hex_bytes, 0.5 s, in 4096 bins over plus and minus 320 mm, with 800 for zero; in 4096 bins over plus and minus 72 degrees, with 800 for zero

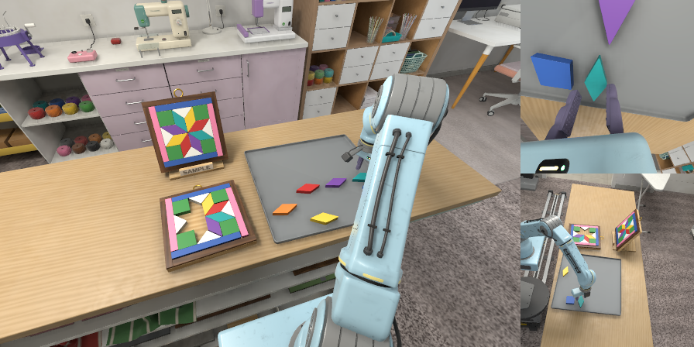R 353 595 629, 0 100 0, -67 0 74, 40. Base. Head -17 45. Camera 1507, 0 71 71, 100 0 0

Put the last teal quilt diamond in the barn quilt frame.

7F27FD811800800800754800800800800800
